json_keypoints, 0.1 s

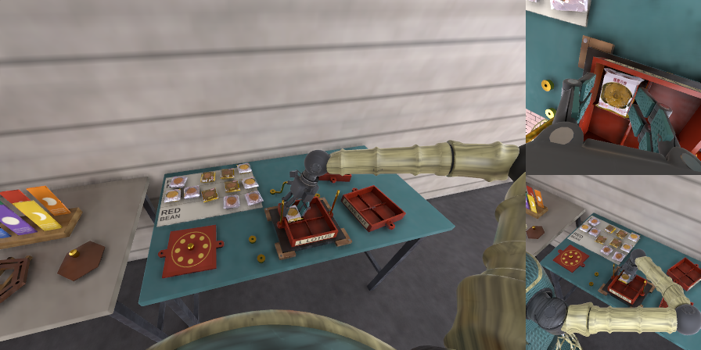R 611 -220 68, -1 27 -96, 5 -96 -27, 65. Base. Head -10 41. Camera 133 -15 694, 74 -13 -66, -17 -98 0
{"arm": {"points": [612.6, -252.6, 183.1, 608.8, -178.8, 79.4, 613.2, -260.7, 56.0]}, "base": [0.0, 0.0, 0.000], "head": [-0.174, 0.722]}

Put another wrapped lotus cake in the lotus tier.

{"arm": {"points": [613.0, -252.2, 188.7, 609.2, -178.3, 85.0, 613.6, -260.2, 61.6]}, "head": [-0.171, 0.722]}
